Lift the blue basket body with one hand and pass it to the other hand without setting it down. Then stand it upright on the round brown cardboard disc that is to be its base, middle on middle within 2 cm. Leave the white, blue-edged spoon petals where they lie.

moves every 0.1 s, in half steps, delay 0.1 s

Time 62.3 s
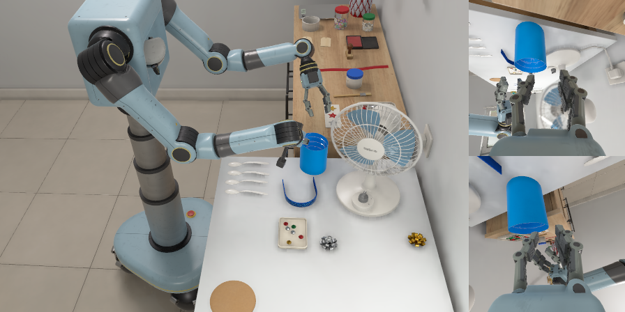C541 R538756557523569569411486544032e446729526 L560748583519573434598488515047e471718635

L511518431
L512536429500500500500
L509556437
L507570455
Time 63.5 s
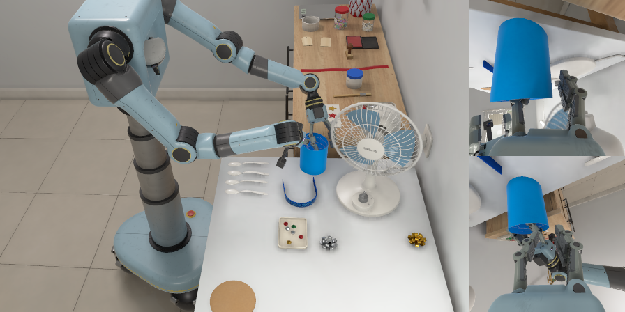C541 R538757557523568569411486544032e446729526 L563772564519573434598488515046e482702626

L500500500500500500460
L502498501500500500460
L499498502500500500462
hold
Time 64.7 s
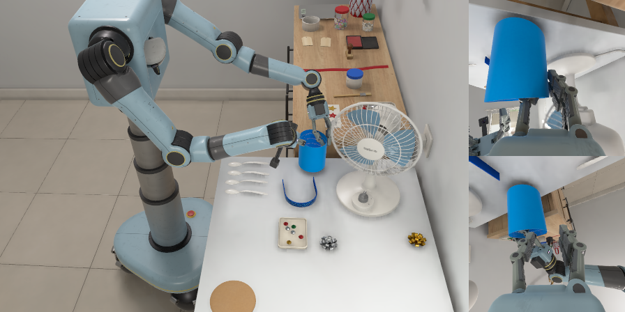C541 R532755555526568568413485548046e442731525 L563767564516573433599489512003e481702626

R433434512499496490500 L493428500
R458422532500484486500 L493434503500504500500
R505426548500476486500 L506460509500498500500
R546442553500474488500 L521492518499492502500
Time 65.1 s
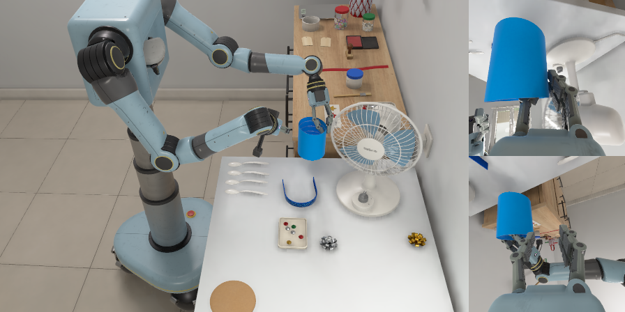C541 R521741558528567569411493544046e432736526 L562753564514573433599488508003e478706625

R578476538501480498500 L526518522499488502500
R588506518501490506500 L525524521498490499500
R577524499501500510500 L513516513
R556524491500504512500 L504504505
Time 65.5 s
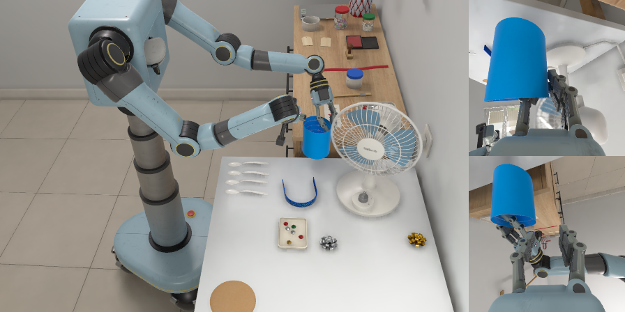C541 R536738565520566572406492533046e449728531 L567757568518572433598489515003e480705628

R530516491
R510506495499504502500
hold
hold
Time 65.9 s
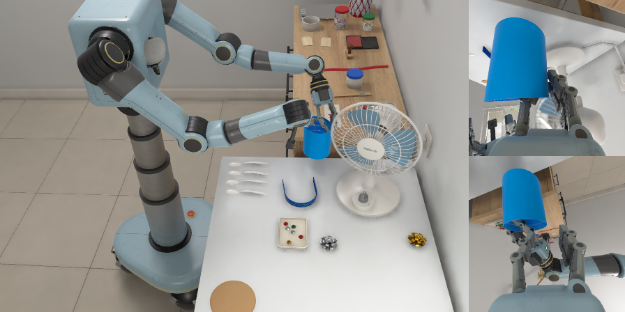C541 R542741564518568571407488535046e455723530 L567757568519572433598488515003e480704628

hold
hold
R505502518
R511508535
R514526545
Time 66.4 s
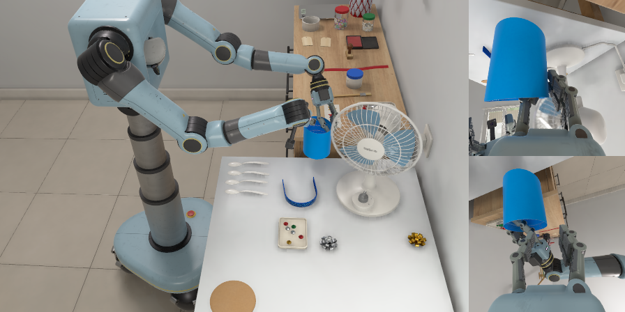C541 R543742566519567571407488535046e455722532 L567757568519572434598488515003e481704628

R512542544
R509552530498502499500
R505554518
R503548507
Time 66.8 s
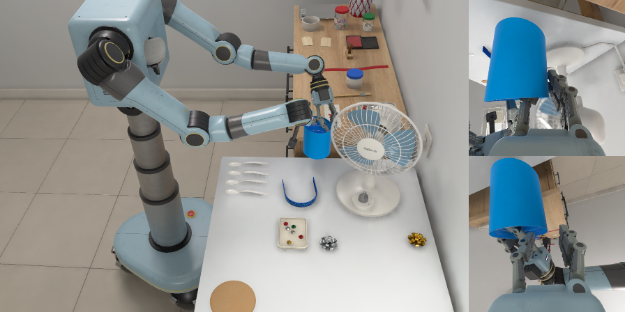C541 R545750573519568571407489536046e455722537 L567757568519572434598488515003e481704628

R501536503
R500518500500500500500
hold
hold
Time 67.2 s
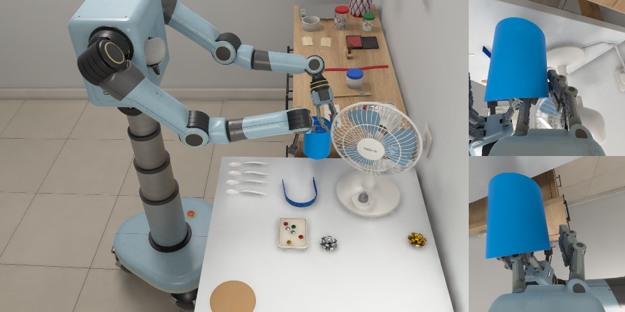C541 R545757574519568571407488536046e455722537 L567757568519572433598488515003e481704628

R498500499500500500460
R497500501500500500460
R499500502500500500460
R499498502500500500468
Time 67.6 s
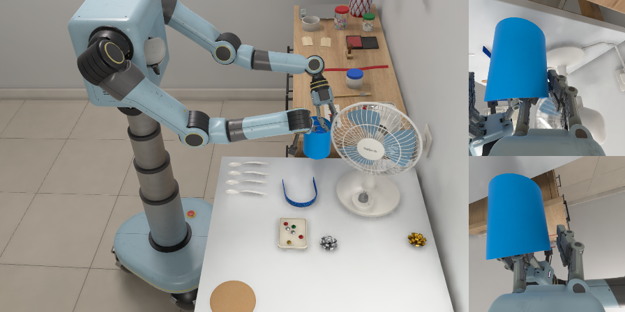C541 R545757574519568571407488536025e455722537 L567757568519572433598488515003e481704628

R500498500
hold
hold
hold
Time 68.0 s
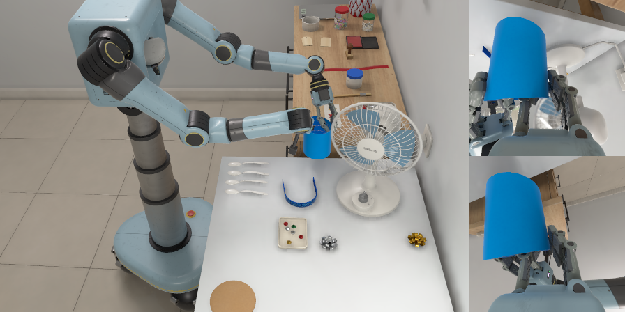C541 R545757575518568571407488535003e456722537 L567757568519572434598488514003e481704628

hold
hold
L499500502500498500526
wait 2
L499498502
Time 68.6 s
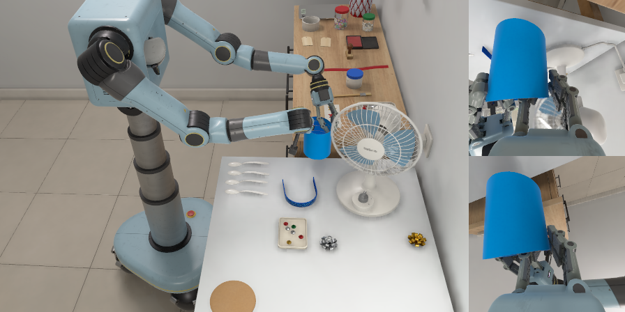C541 R545757574519568571407488536003e455722537 L567757568519572434598488515014e480705628

hold
hold
L497488501
L498468503
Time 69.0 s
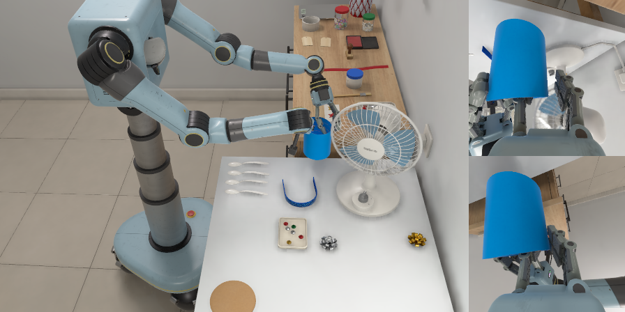C541 R545757574519568571407488536003e455722537 L567757569519572434598488515032e480705628

L497448512
L492434528
R493496493500506500500 L485438550
R477490480499514502500 L480454568
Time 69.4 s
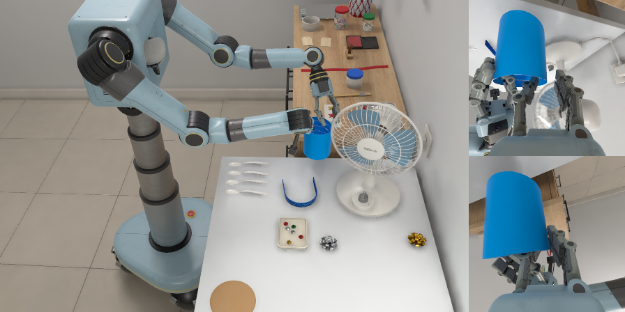C541 R545757574519568571407488536003e454723537 L566745572520572434598488516032e477710630

R463486465499522502500 L477474573
R455482452501530503500 L480486565
R453482444501536503500 L485494545501502503500
R456482439501538503500 L493498522
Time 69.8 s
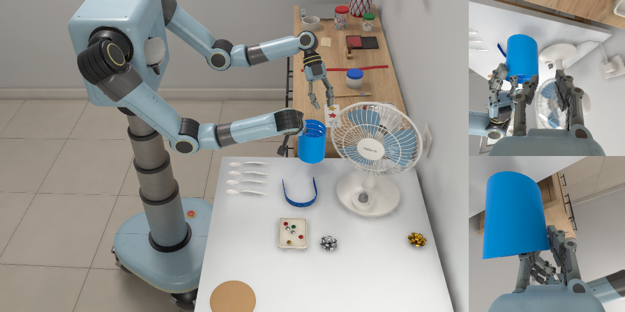C541 R538754566530569566416487552003e441732534 L562740586520572434598488516032e474715637

R462484437501538503500
R467486433501538503500 L500500500500500500500
R468488432502538501500
R470488428500538500500
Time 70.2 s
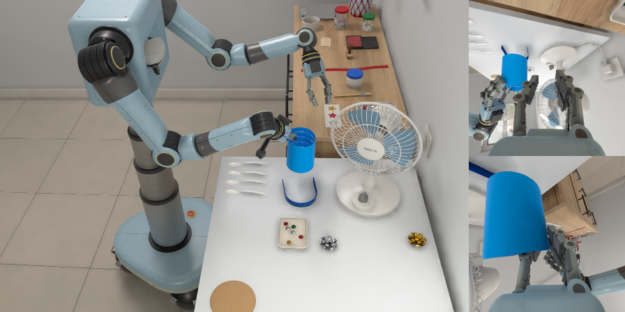C541 R531751555544569557431486571003e431737530 L562740588518573434598489515032e474715638

R471490427499538502500
R475490424499540502500
R474492422500540500500
R472492421500538500500
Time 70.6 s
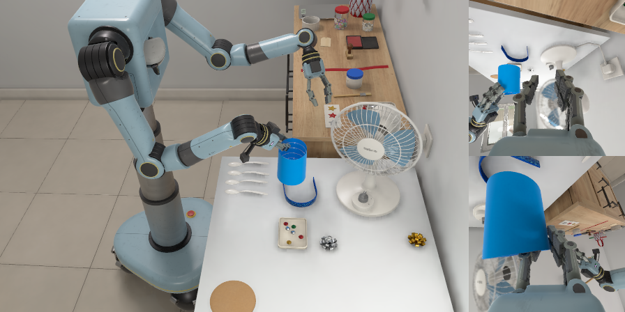C541 R525749538559570541456486589003e417740518 L562740588519573434598489515032e474715638

R474494419500538500500
R476494416499540502500
R475494413500540500500
R474494410500538500500
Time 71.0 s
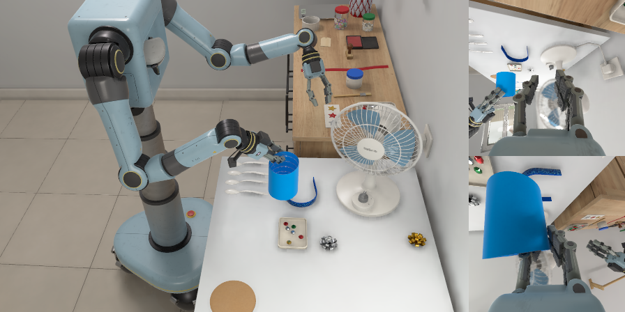C541 R520747523567570525478486597003e409739508 L562740588519573434598489515032e474715638

R474498407500538500500
R475498406500540500500
R473500405500540500500
R473500402497538501500
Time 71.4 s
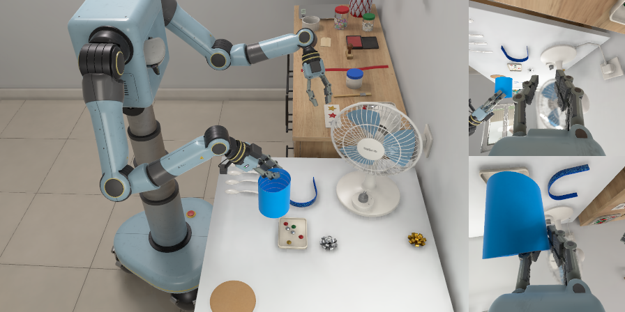C541 R514747501571570504509485598003e398731488 L562740588519573434598489515032e474715638

R470502398497538501500
R469504397500540500500
R467506396500540500500
R465508395500540500500
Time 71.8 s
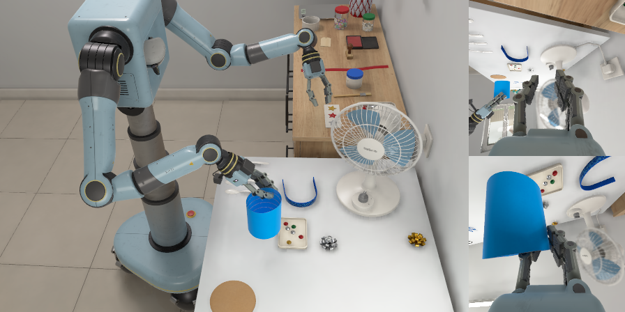C541 R509747483570570487532486594003e392722476 L562740588519573434598489515032e474715638

R463510395500540500500
R459512393500540500500
R456516394500538500500
R454522394500538500500
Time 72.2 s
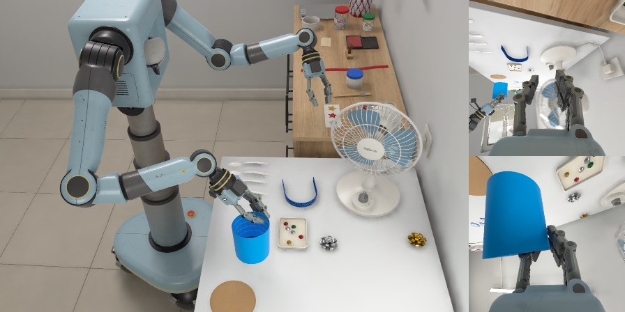C541 R501749461564570468557485581003e387707463 L562740588519573434598489515032e474715638

R452530400499536502500
R451538407499532502500
R458544428500524500500
R475550458500514500500
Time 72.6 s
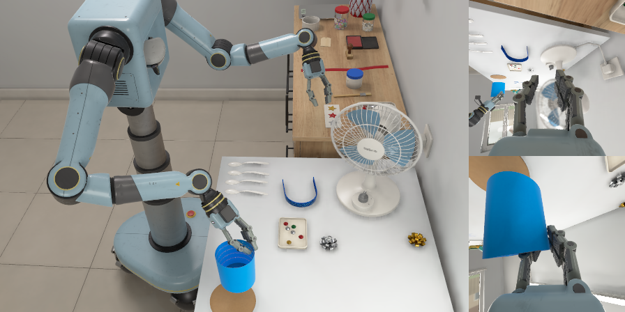C541 R490756438553570452576486563003e384695456 L562740588519573434598489515032e474715638

R488542485
R496522500
R501504503
hold
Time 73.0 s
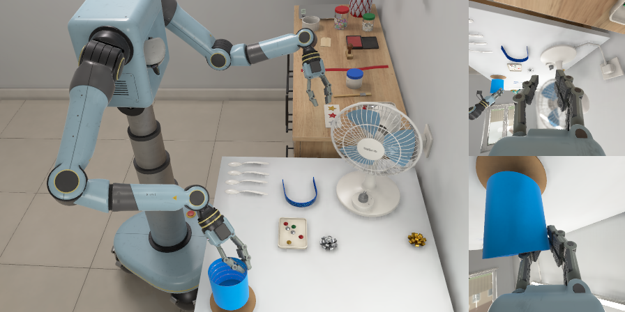C541 R488763434551570450579486560003e383701459 L562740588519573434598489515032e474715638

hold
R502512501496504500500
R502524501491506499500
R502528501491506499500
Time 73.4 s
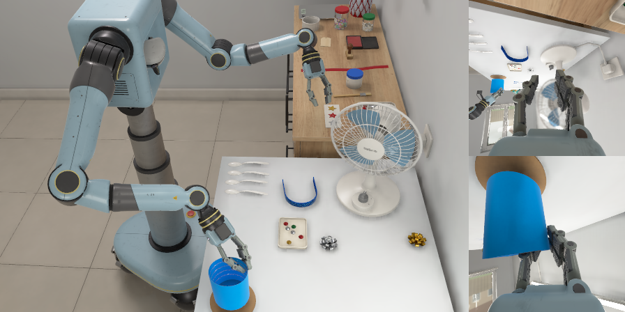C541 R488765434550569448580487559003e383707464 L562740587519573434598489515032e474715638

R502524501
R502522501
R501518503
R499510502
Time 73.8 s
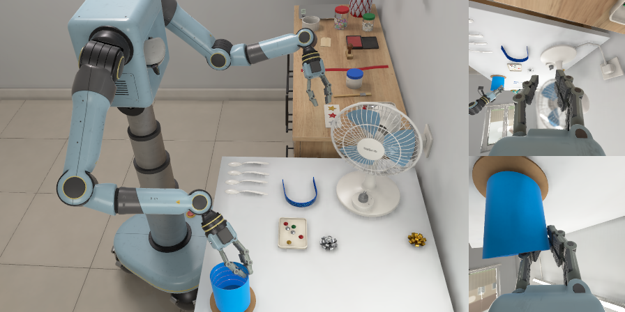C541 R489770435549568445581488558003e384713468 L562740588519573434598489515032e474715637

R497506501
hold
hold
R496506500500502500526
hold
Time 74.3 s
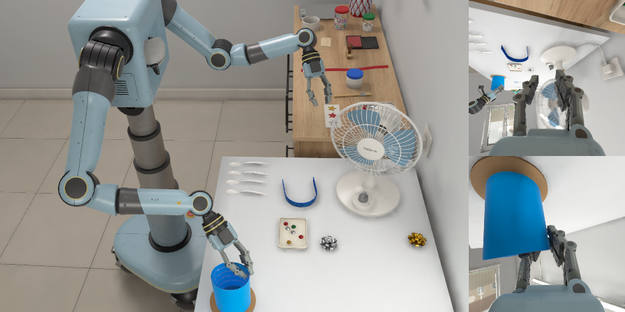C541 R489770435549567445581489558003e384713469 L562740588519573434598489515032e474715638

R498504499500500500500
hold
hold
hold
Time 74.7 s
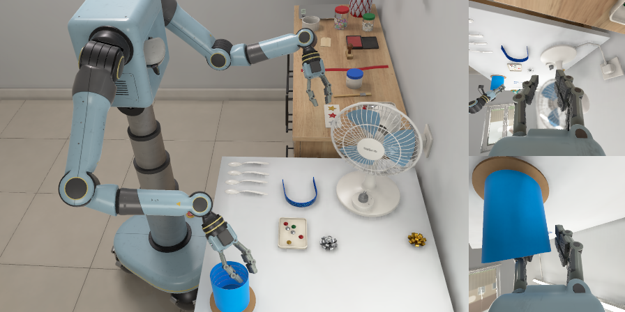C541 R489771435549568445581489558032e384714469 L562740588519573434598489515032e474715638

R499490502
R498472503
R493454507
R487442513
R477444525
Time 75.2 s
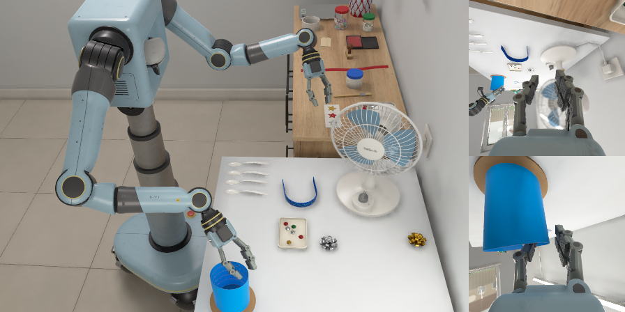C541 R488765436549567445581489558032e382706463 L562740588519573434598489515032e474715638

R465454539
R459470545
R462484540
R474494529
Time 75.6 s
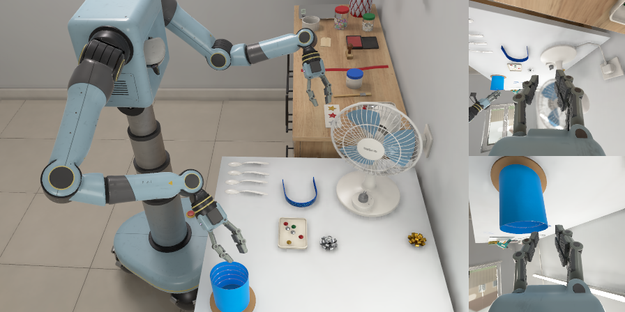C541 R482757442549567445581489558032e380694456 L562740588519573434598489515032e474715638

R487500513
hold
hold
hold
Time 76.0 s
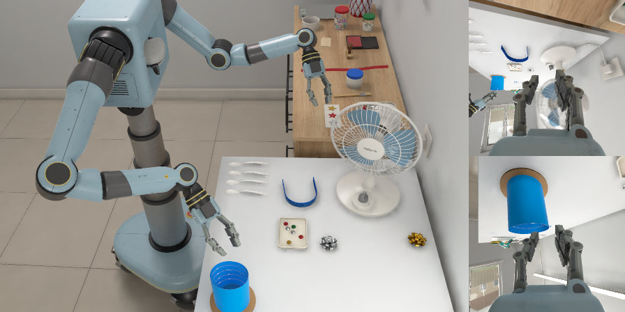C541 R479756446549567445581489558032e379690455 L562740588519573434598489515032e474715638

R501484520
R504470543500500500540
R507456564500500500540
R507450571500500500540
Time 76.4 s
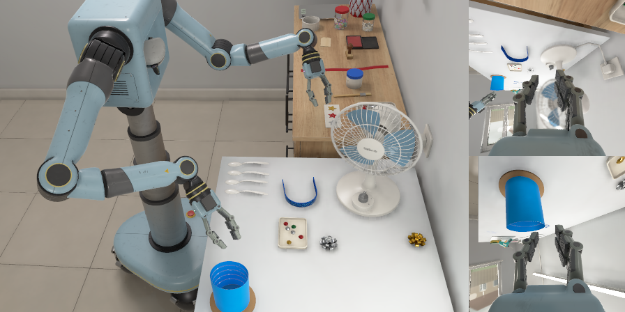C541 R479752451549567445581489558034e379692456 L562740587519573434598489515032e474715637

R506454568500500500540
R506464554500500500540
R504478531500500500539
hold
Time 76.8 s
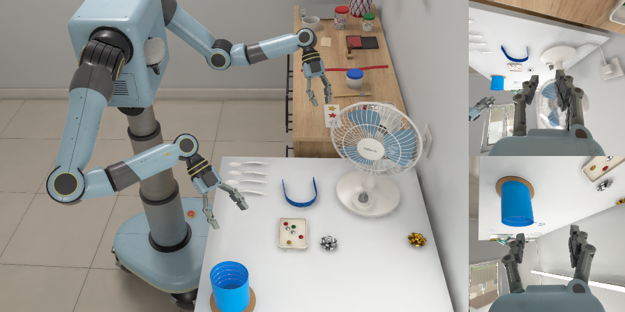C541 R481744464549568445581489558086e379705463 L562740588519573434598489515032e474715637

hold
hold
hold
hold
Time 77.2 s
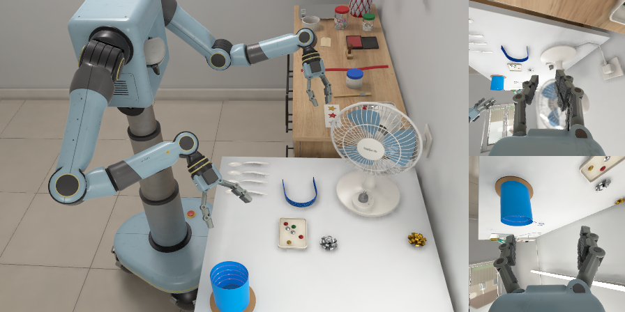C541 R481743464549568445581489558104e380707465 L562740587519573434598489515032e474715637

hold
hold
hold
hold
